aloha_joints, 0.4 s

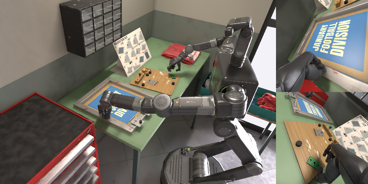R joints 90 111 -110 112 102 -34 -32, 295 -491 55, 1 0 -100, 93 37 1, 24, tips 16 20 107, 17 74 108, 6 43 75, -10 40 66, -21 39 60. L joints 78 6 -67 17 88 -65 -56, 662 131 40, -7 15 -99, -50 85 16, 0, tips 13 -47 122, 21 -44 123, 5 -49 124, -12 -51 122, -28 -88 110. Torso joints 287. Base. Camera 343 1019 975, 12 -78 -61, -98 -19 5
[1.368, 0.096, -1.166, 0.298, 1.530, -1.137, -0.972, 0.00, 0.013, -0.047, 0.122, 0.021, -0.044, 0.123, 0.005, -0.049, 0.124, -0.012, -0.051, 0.122, -0.028, -0.088, 0.110, 1.563, 1.930, -1.923, 1.959, 1.776, -0.601, -0.556, 0.25, 0.016, 0.020, 0.107, 0.017, 0.074, 0.108, 0.006, 0.043, 0.075, -0.010, 0.040, 0.066, -0.021, 0.039, 0.060, 0.287, 0.000, 0.000, 0.000]

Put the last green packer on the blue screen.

[1.353, 0.072, -1.161, 0.237, 1.536, -1.128, -1.014, 0.01, 0.021, -0.082, 0.098, 0.019, -0.027, 0.113, 0.005, -0.038, 0.118, -0.012, -0.051, 0.122, -0.027, -0.087, 0.110, 1.545, 1.910, -1.949, 1.957, 1.746, -0.557, -0.523, 0.25, 0.017, 0.019, 0.107, 0.017, 0.074, 0.108, 0.006, 0.043, 0.075, -0.010, 0.041, 0.066, -0.021, 0.039, 0.060, 0.286, 0.000, 0.000, 0.000]
